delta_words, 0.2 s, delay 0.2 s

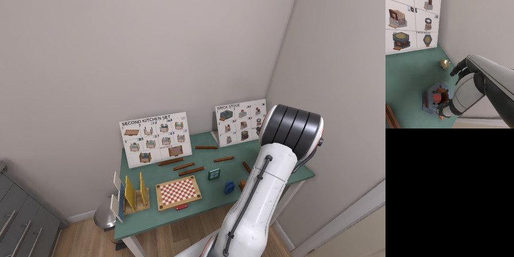R 495 683 643, 2 100 0, 72 -1 69, 73, tips 22 2 177, 21 131 178, 9 62 106, -14 57 93, -30 55 84. Base. Camera 797, 0 61 80, 100 0 0

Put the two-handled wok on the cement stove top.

R right 45 down 1 away 73 cw 8 tipleft 1 open 1t500500500i500500500m500500500r500500499l500500500 B500500500
